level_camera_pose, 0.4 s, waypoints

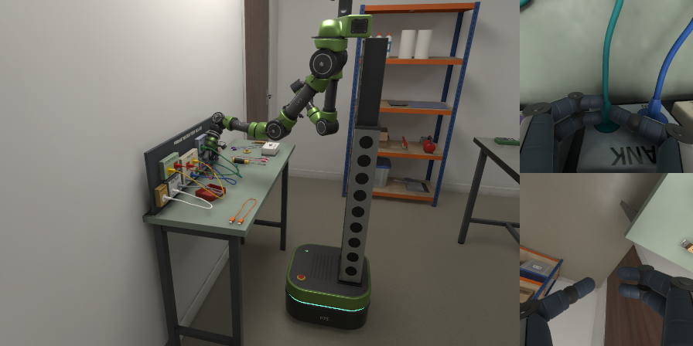R 300 492 2232, -2 95 30, -95 7 -29, 26, tips 0 -22 130, 12 21 131, -12 21 131. L -269 627 1691, -13 99 3, -41 -2 -91, 5, tips 0 11 125, 12 -12 129, -12 -11 131. Base. Camera 1544, 0 37 93, 100 0 0
R575623808498595530405507471026t500500500i500500500m500500500 L433657673487599503459498409005t500500500i500500500m500500500 B500500500

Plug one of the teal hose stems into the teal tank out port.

Rm500501500 L433656672487599503459497409028t500513505i500490501m500488500
